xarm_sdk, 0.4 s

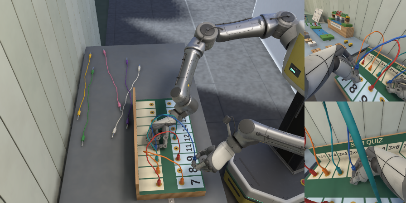R 837 -3 57, 38 60 -71, 85 -53 0, 3, tips 18 38 121, 19 67 123, 7 48 69, -11 45 61. L 752 165 148, 47 -53 -71, -75 -67 0, 2, tips 18 -37 122, 19 -62 124, 7 -48 70, -11 -46 62. Base. Camera 1122 657 1056, -26 -66 -71, -93 37 0
right.set_servo_cartesian([836.7, -3.0, 56.8, 179.7, -45.2, 58.3])
right.set_gripper_position(25)
right.move_thumb(17.7, 38.3, 121.3)
right.move_index(19.3, 66.7, 122.6)
right.move_middle(6.9, 48.4, 68.5)
right.move_ring(-10.9, 45.4, 61.0)
left.set_servo_cartesian([752.2, 165.3, 148.1, 179.8, -45.0, -48.1])
left.set_gripper_position(13)
left.move_thumb(17.5, -37.3, 122.0)
left.move_index(19.1, -62.4, 124.0)
left.move_middle(7.0, -47.7, 70.0)
left.move_ring(-11.4, -45.8, 62.3)
base.move(0.0, 0.0, 0.0)

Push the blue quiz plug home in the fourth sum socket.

right.set_servo_cartesian([823.5, -33.8, 86.6, 180.3, -45.1, 63.2])
right.set_gripper_position(82)
right.move_thumb(16.5, 32.9, 121.3)
right.move_index(18.3, 69.8, 123.1)
right.move_middle(6.9, 46.7, 75.8)
right.move_ring(-11.0, 44.4, 66.6)
left.set_servo_cartesian([744.4, 146.0, 118.7, 180.3, -44.8, -36.0])
left.set_gripper_position(3)
left.move_thumb(17.5, -46.9, 119.0)
left.move_index(20.1, -53.7, 119.8)
left.move_middle(7.0, -48.7, 68.5)
left.move_ring(-11.4, -46.3, 60.8)
base.move(-0.1, 0.0, 0.0)
